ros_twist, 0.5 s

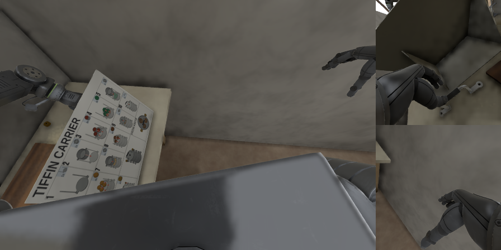R 323 -466 336, 0 0 -100, 100 0 0, 81, tips 13 -11 103, 18 89 104, 3 90 105, -11 90 102, -24 88 86. L 493 343 110, 0 -1 -100, 26 97 -1, 24, tips 13 -21 104, 20 -58 105, 5 -58 105, -8 -33 55, -18 -33 50. Base. Camera 115 -11 615, 45 -8 -89, -17 -98 0

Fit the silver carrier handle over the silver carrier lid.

right_twist: {linear: {x: 0.000, y: 0.000, z: 0.000}, angular: {x: 0.00, y: 0.00, z: 0.00}}
right_gripper: {position: 0.081}
right_thumb: {thumb_x: 0.000, thumb_y: 0.000, thumb_z: 0.000}
right_index: {index_x: 0.000, index_y: 0.000, index_z: 0.000}
right_middle: {middle_x: 0.000, middle_y: 0.000, middle_z: 0.000}
right_ring: {ring_x: 0.000, ring_y: 0.000, ring_z: 0.000}
right_little: {little_x: 0.000, little_y: 0.000, little_z: 0.000}
left_twist: {linear: {x: 0.000, y: 0.000, z: -0.011}, angular: {x: 0.00, y: 0.00, z: 0.00}}
left_gripper: {position: 0.024}
left_thumb: {thumb_x: 0.000, thumb_y: 0.000, thumb_z: 0.000}
left_index: {index_x: 0.000, index_y: 0.000, index_z: 0.000}
left_middle: {middle_x: 0.000, middle_y: 0.000, middle_z: 0.000}
left_ring: {ring_x: 0.000, ring_y: 0.000, ring_z: 0.000}
left_little: {little_x: 0.000, little_y: 0.000, little_z: 0.000}
cmd_vel: {linear: {x: 0.000, y: 0.000}, angular: {z: 0.000}}
